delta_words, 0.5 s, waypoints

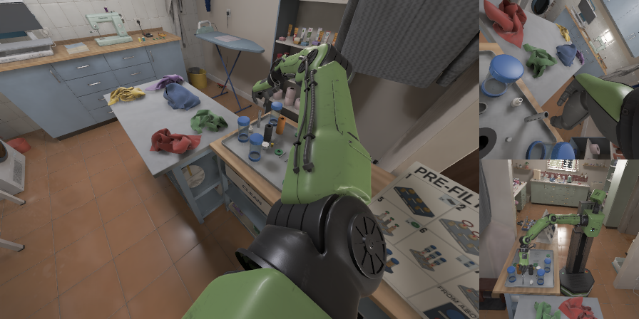R 106 412 744, 14 97 22, -85 0 53, 15, tips 15 26 125, 15 68 125, 6 43 74, -10 40 66. Base. Head -49 48. Camera 565, 0 75 66, 100 0 0

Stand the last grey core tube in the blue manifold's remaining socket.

R right 2 down 53 away 1 cw 11 open 1t500500500i500500500m500500500r500500500 B500500500 E500500
